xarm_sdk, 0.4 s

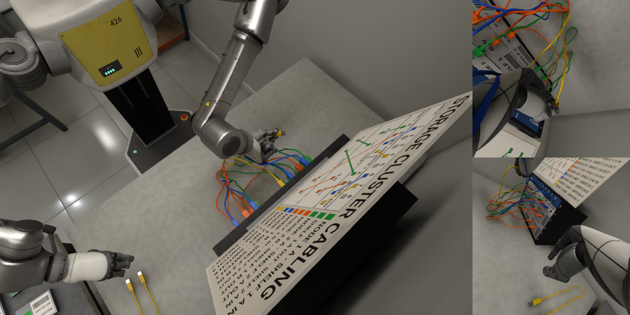R 621 -348 193, 13 22 -97, 66 71 25, 8, tips 16 34 134, 17 68 135, 7 47 80, -11 43 71. L 638 205 274, 1 97 -26, -37 24 90, 0, tips 17 -40 134, 17 -61 137, 7 -48 67, -11 -46 60. Base. Camera 828 -102 941, -29 24 -93, 65 76 -1
right.set_servo_cartesian([620.8, -348.2, 192.8, 165.6, -2.8, 137.6])
right.set_gripper_position(63)
right.move_thumb(15.8, 33.6, 134.2)
right.move_index(16.6, 68.2, 135.4)
right.move_middle(6.8, 46.9, 79.8)
right.move_ring(-10.7, 43.5, 70.9)
left.set_servo_cartesian([637.5, 205.4, 274.4, 106.1, 21.3, -174.6])
left.set_gripper_position(0)
left.move_thumb(16.7, -39.7, 134.5)
left.move_index(17.2, -60.9, 136.7)
left.move_middle(7.2, -48.4, 67.4)
left.move_ring(-11.1, -46.3, 60.1)
base.move(0.0, 0.0, 0.0)

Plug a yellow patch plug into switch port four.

right.set_servo_cartesian([621.2, -347.5, 192.8, 165.6, -2.7, 137.6])
right.set_gripper_position(66)
right.move_thumb(15.6, 33.7, 134.2)
right.move_index(17.0, 68.8, 135.9)
right.move_middle(6.7, 47.6, 79.9)
right.move_ring(-10.7, 43.6, 70.3)
left.set_servo_cartesian([647.5, 246.9, 259.5, 108.6, 37.5, -167.2])
left.move_thumb(20.2, -70.2, 120.9)
left.move_index(23.7, -27.5, 120.8)
left.move_middle(7.2, -48.1, 68.1)
